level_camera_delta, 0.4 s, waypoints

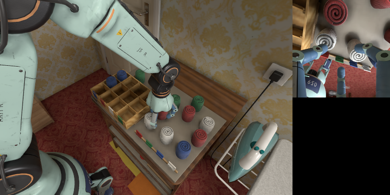R 42 546 354, 0 100 1, 59 1 -81, 62, tips 0 -39 146, 34 19 146, -34 19 146. Base. Camera 684, -1 77 64, 100 1 0

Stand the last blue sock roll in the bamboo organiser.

R591514399499500499500t500500500i500500500m500500500 B500500500
